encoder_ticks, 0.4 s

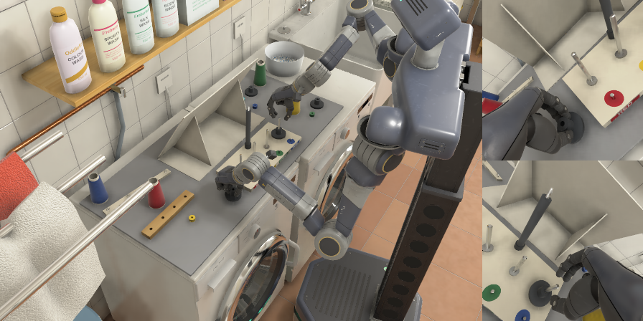R joints 48 92 -110 119 43 -69 91, 451 -161 123, 0 -1 -100, 100 -9 0, 30, tips 15 24 124, 24 69 125, 6 69 125, -10 41 62, -22 40 57. L joints 52 23 -59 100 28 -74 -10, 497 175 40, 0 -1 -100, -92 40 0, 14, tips 15 -32 125, 24 -62 126, 7 -60 126, -10 -40 61, -21 -40 55. Torso joints 634. Base. Camera 68 1162 1229, 27 -66 -70, -93 -38 0
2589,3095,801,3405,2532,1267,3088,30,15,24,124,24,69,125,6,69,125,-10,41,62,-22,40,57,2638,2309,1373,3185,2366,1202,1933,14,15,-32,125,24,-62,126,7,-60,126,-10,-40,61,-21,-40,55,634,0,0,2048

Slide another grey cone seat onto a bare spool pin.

2695,3135,825,3474,2565,1250,3106,31,15,24,124,24,69,125,6,69,125,-10,41,65,-21,40,59,2532,2433,1417,3254,2400,1079,2084,1,17,-48,120,23,-54,124,6,-53,122,-10,-41,57,-21,-41,53,634,0,0,2048
